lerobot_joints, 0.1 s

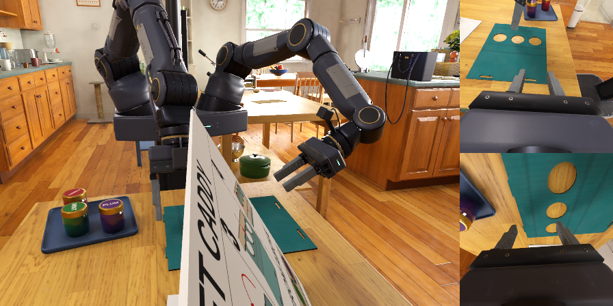R joints -23 66 -26 70 -4 28 20, 668 -105 848, 38 -3 -93, 8 100 1, 82. L joints 13 73 -4 49 39 78 56, 612 128 855, -8 -85 -53, -100 9 1, 45. Torso joints 537. Camera 1178 -190 1131, -90 30 -32, 32 95 1
{"right_j1.pos": -23.3, "right_j2.pos": 66.3, "right_j3.pos": -25.8, "right_j4.pos": 70.3, "right_j5.pos": -4.3, "right_j6.pos": 28.4, "right_j7.pos": 20.1, "right_grip.pos": 74, "left_j1.pos": 13.0, "left_j2.pos": 72.9, "left_j3.pos": -3.6, "left_j4.pos": 49.4, "left_j5.pos": 39.4, "left_j6.pos": 78.1, "left_j7.pos": 55.9, "left_grip.pos": 41, "t1.pos": 537.0}

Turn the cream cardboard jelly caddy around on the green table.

{"right_j1.pos": -22.2, "right_j2.pos": 68.1, "right_j3.pos": -25.7, "right_j4.pos": 70.6, "right_j5.pos": -4.2, "right_j6.pos": 26.1, "right_j7.pos": 20.1, "right_grip.pos": 74, "left_j1.pos": 13.0, "left_j2.pos": 72.9, "left_j3.pos": -3.6, "left_j4.pos": 49.3, "left_j5.pos": 39.4, "left_j6.pos": 78.1, "left_j7.pos": 55.9, "left_grip.pos": 41, "t1.pos": 536.9}
